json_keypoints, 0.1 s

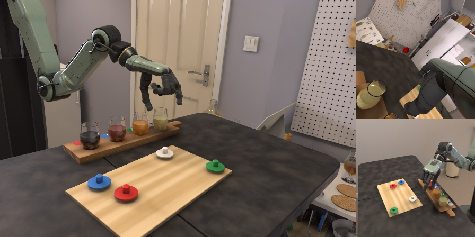R 685 121 1071, 32 6 -95, 85 43 31, 53, tips 20 7 149, 20 105 150, 8 52 90, -13 48 80. Camera 1181 -499 1293, -54 77 -32, 80 59 7
{"arm": {"points": [647.3, 114.3, 1184.4, 654.3, 105.8, 1059.5, 716.1, 136.9, 1082.0], "thumb": [19.8, 7.0, 148.7], "index": [19.7, 105.4, 150.2], "middle": [8.1, 52.3, 89.6], "ring": [-13.3, 48.2, 79.8]}}

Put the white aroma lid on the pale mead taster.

{"arm": {"points": [665.9, 104.6, 1175.6, 679.8, 87.4, 1054.1, 726.3, 119.7, 1069.0], "thumb": [19.8, 18.0, 148.8], "index": [19.7, 95.4, 150.2], "middle": [8.2, 52.9, 89.9], "ring": [-13.3, 48.1, 79.2]}}
